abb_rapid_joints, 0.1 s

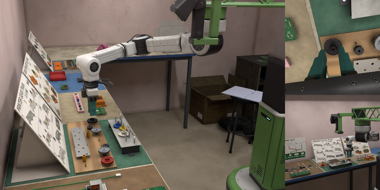R joints 56 81 -98 86 -99 82 -160, 830 -91 65, 0 0 -100, -19 98 0, 29. Torso joints 458. Base. Camera 806 1259 626, -15 -93 -34, -99 15 2
MoveAbsJ [55.8,80.7,-97.5,85.6,-98.9,82.0,-159.9], vmax, fine, tool0;
g_MoveTo 29.0;
Set_torso [457.6];
Set_base [0.0,0.0,0.0];

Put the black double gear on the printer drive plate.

MoveAbsJ [55.5,80.0,-98.0,84.9,-99.4,81.4,-160.1], vmax, fine, tool0;
Set_base [0.1,0.0,0.0];
